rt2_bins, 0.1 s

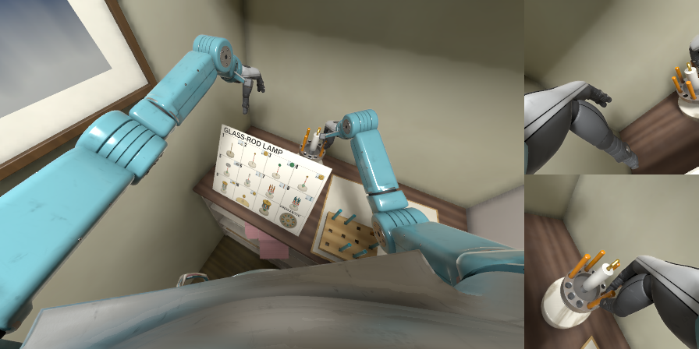R 557 -326 201, 4 0 -100, 98 -19 4, 3, tips 15 35 124, 16 60 125, 7 45 63. L 656 -57 355, 10 -11 -99, -80 58 -15, 96, tips 15 12 123, 21 -106 124, 4 -106 125. Base. Camera 99 -10 701, 57 -8 -82, -14 -99 0

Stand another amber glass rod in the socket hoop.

0 127 127 135 128 128 128 248 128 128 128 128 129 127 128 128 128 128 128 128 128 128 128 0 128 128 128 128 128 128 128 128 128 128 128 128
